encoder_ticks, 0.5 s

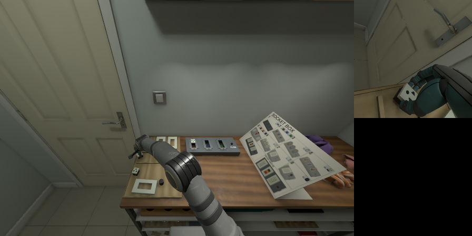R joints -40 49 0 69 -4 25 6, 528 401 51, 0 0 -100, 80 60 0, 26, tips 13 20 104, 20 59 105, 5 58 105. Torso joints 536. Base. Camera 28 160 677, 82 0 -57, 0 -100 0
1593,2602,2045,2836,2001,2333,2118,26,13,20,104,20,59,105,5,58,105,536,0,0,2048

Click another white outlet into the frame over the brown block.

2007,2490,2353,2934,2123,2453,1596,10,14,34,101,20,51,104,5,51,103,536,0,0,2048
